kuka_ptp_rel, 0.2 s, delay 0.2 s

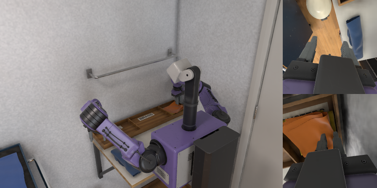R joints 109 30 24 36 -14 -88 17, 642 -491 61, 0 -12 -99, -3 -99 12, 18. L joints 157 33 16 106 -20 -75 16, 483 282 152, -1 0 -100, -49 -87 0, 64. Torso joints 678. Base. Camera -599 695 1001, 74 -50 -45, -57 -82 -3

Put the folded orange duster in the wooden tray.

R: PTP_REL {A1 -0.11, A2 -0.11, A3 0.02, A4 -0.41, A5 0.25, A6 -0.33, A7 -0.05}
L: PTP_REL {A1 -0.14, A2 -0.07, A3 0.06, A4 -0.13, A5 0.05, A6 -0.03, A7 -0.01}
